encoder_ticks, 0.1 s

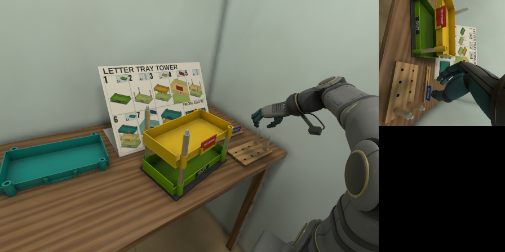R joints 95 -25 27 118 57 67 -122, 323 -243 156, 25 -47 -85, 88 47 0, 24, tips 13 20 104, 20 57 105, 6 57 105. Torso joints 327. Camera 172 360 450, 52 -68 -51, -75 -66 12
3123,1767,2350,3390,2692,2813,658,24,13,20,104,20,57,105,6,57,105,327

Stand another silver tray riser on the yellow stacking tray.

3166,1873,2368,3359,2669,2732,639,25,13,21,104,20,57,105,5,57,105,326
